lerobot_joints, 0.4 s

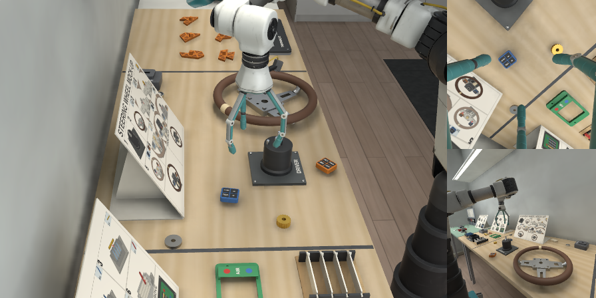R joints 108 37 -101 96 -77 88 137, 503 -93 209, -1 0 -100, -19 98 0, 108, tips 0 -60 200, 53 30 200, -53 30 200. Torso joints 379. Base. Camera 675 1003 957, -8 -81 -58, -100 8 2
{"j1.pos": 108.4, "j2.pos": 36.9, "j3.pos": -101.0, "j4.pos": 96.3, "j5.pos": -76.7, "j6.pos": 88.3, "j7.pos": 137.0, "grip.pos": 62, "thumb_x.pos": 0.0, "thumb_y.pos": -60.0, "thumb_z.pos": 199.8, "index_x.pos": 52.8, "index_y.pos": 30.4, "index_z.pos": 199.8, "middle_x.pos": -52.8, "middle_y.pos": 30.4, "middle_z.pos": 199.8, "t1.pos": 379.1, "forward.pos": 0.0, "left.pos": 0.0, "turn_left.pos": 0.0}

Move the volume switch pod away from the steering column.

{"j1.pos": 99.1, "j2.pos": 36.6, "j3.pos": -105.3, "j4.pos": 90.4, "j5.pos": -83.9, "j6.pos": 79.1, "j7.pos": 125.1, "grip.pos": 42, "thumb_x.pos": 0.0, "thumb_y.pos": -40.5, "thumb_z.pos": 199.8, "index_x.pos": 36.4, "index_y.pos": 21.0, "index_z.pos": 199.8, "middle_x.pos": -36.4, "middle_y.pos": 21.0, "middle_z.pos": 199.8, "t1.pos": 379.3, "forward.pos": 0.0, "left.pos": 0.0, "turn_left.pos": 0.0}
